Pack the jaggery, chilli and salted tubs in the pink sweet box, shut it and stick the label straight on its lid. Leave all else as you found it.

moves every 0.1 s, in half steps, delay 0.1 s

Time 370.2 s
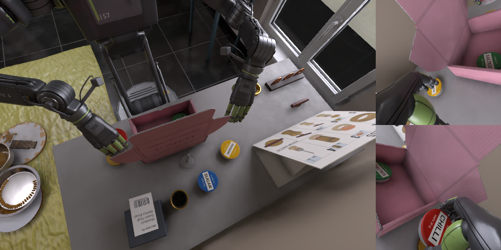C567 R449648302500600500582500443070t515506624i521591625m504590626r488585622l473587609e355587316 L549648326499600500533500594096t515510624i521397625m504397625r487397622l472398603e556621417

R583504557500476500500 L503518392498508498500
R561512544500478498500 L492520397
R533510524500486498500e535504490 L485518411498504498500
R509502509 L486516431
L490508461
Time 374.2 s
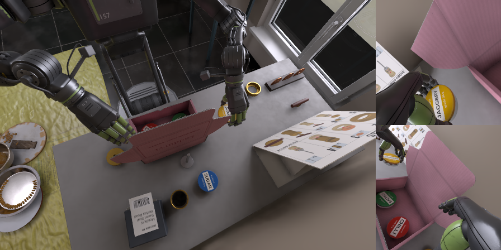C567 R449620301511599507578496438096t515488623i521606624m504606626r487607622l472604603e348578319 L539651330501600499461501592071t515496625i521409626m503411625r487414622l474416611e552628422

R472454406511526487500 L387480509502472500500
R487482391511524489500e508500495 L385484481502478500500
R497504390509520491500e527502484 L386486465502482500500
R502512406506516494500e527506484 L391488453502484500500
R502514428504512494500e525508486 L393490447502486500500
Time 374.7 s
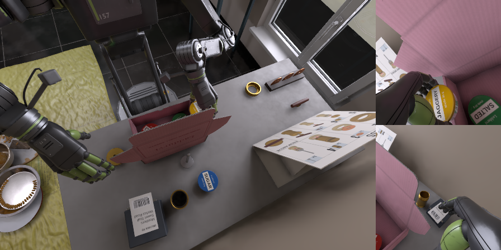C567 R447615274522597514564496423096t515488623i521606624m504606626r487607622l472604603e350578318 L509647325500600500442500582071t515496625i521409626m503411625r487414622l474416611e538635399

R502510460 L397494442500490500500
R501502488 L406496438500494500500e435476416
R502498502 L423506443500496500500e462460432
L449514455498496500500e481458451
L474514474e492474473
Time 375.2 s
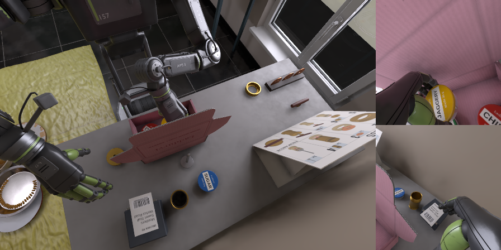C567 R447617268524596514562496422096t515488623i521606624m504606626r487607622l472604603e353579317 L486648309500600500437500578071t515496625i521409626m503411625r487414622l474416611e523628379

L493504492
hold
hold
hold
hold
hold
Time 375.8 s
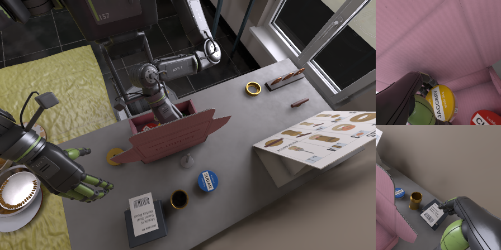C567 R447617268524596514562496422096t515488623i521606624m504606626r487607622l472604603e353579317 L485649308500600500437500578071t515496625i521409626m503411625r487414622l473416610e523627378

L504498504
hold
hold
L500498502
hold
L500508502e504496500
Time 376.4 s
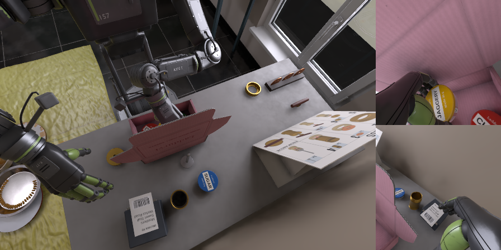C567 R447617268524596514562496422096t515488623i521606624m504606626r487607622l472604603e353579317 L485649308500600500437500578071t515496625i521409626m503411625r487414622l473415610e523627378

L502532504e512496505
L502558504e511506511
L502574504
L500574504
L500562504
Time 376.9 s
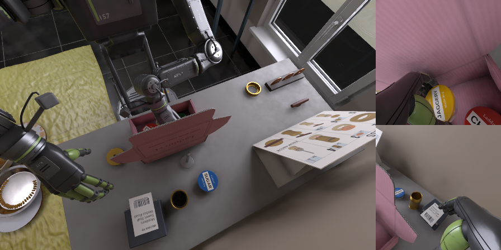C567 R447617268524596514562496422096t515488623i521606624m504606626r487607622l472604603e353579317 L485664308500600500437500578071t515496625i521409626m503411625r487414622l473415610e524631381

L500550504
L502536504
L502526504t499493500i500503500m500504499l500499500
Lt500499500i500501500m500501500
Lt500502500i500498500m500498500r500498500l500498500
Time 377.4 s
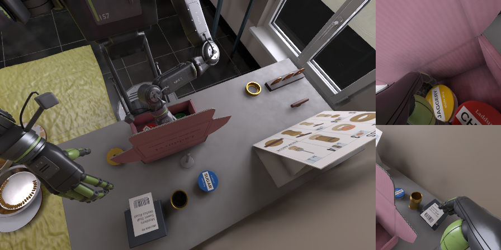C567 R447617268524596514562496422096t515488623i521606624m504606626r487607622l472604603e353579317 L485674308500600500437500578072t515497625i521409625m503411625r487414622l473414610e523634384

Lt500503500i500496500m500496500r500496500l500497499
Lt500504500i500495500m500495500r500494500l500496499
Lr500496500
Li500497500m500495500r500491500l499491497
Lt500502500l499492497
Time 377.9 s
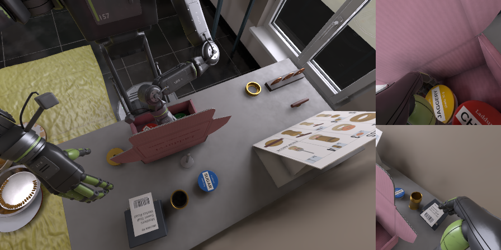C567 R447617268524596514562496422096t515488623i521606624m504606626r487607622l472604603e353579317 L485674308500600500437500578083t515502625i521403626m503405625r487407622l473409609e523634384

Lm501497500l499493497
hold
L500490502
L500468502m500499500
L500444502m500499500l500498499e507476482
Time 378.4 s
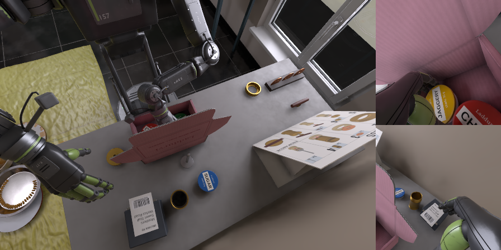C567 R447617268524596514562496422096t515488623i521606624m504606626r487607622l472604603e353579317 L485671308500600500437500578086t515504625i521402626m504402625r487402622l472405607e524633384

L500428502
L507424510498502502500t500492500i500509500m500509500r500509500l500509502
L526428532493508510500t500490500i500511500m500512500r500511500l500512502
L547438555491512515500i500511500m500512500r500511500l500513501
L562448570491514517500t500492499i500511500m500512500r500511500l499508499
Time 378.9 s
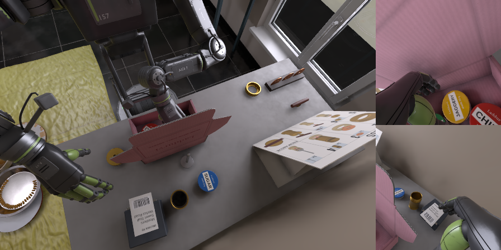C567 R447617268524596514562496422096t515488623i521606624m504606626r487607622l472604603e353579317 L490653314494600496441500581067t515494625i521413626m504413625r487412622l473418610e533629387

L568454574491514517500t500491500i500511500m500512500r500512500l499510499e583490589
L568456574491512519500t500491500i500511500m500512500r500512500l500506500e580482599
L560458568491512517500t500490500i500512500m500512500r500512500l500506500
L549468555493510514500t500490500i500506500m500506500r500506500l500505500
L536478540495506510500t500490500i500506500m500505500r500505500l500504500
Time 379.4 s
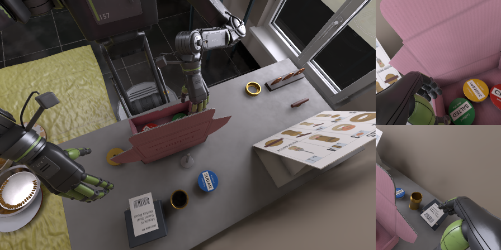C567 R447617268524596514562496422096t515488623i521606624m504606626r487607622l472604603e353579317 L506642332478597489451499587036t515481625i521430626m504430626r487429622l472428609e552625413

L517488521498504506500t500497499i500504499m500502499
Lt500498500i500503500m500502500
Lt500496499i500503499
Lt500498500i500499500
Lt500496499i500501499m500501499
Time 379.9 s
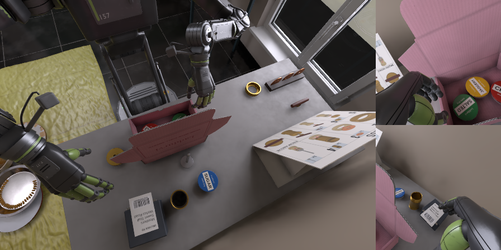C567 R447617268524596514562496422096t515488623i521606624m504606626r487607622l472604603e353579317 L508641334476596488452499588026t515474624i521434625m504432626r487432622l472430609e554624417

Lt500500501i500499501m500500499
B494504496
Lt500501500 B482511489
Lm500500501 B472518483
B471519482
B479513487
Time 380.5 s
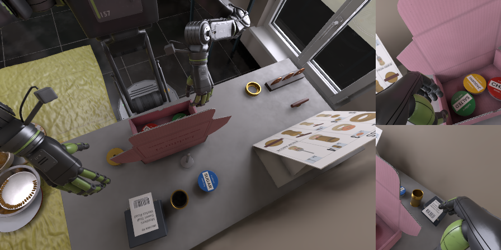C567 R443617277524596513559496419096t515488623i521606624m504606626r487607622l472604603e349579332 L506641340475596489455499590026t515474624i521433626m504432625r487432622l472430609e556623424

hold
hold
hold
hold
hold
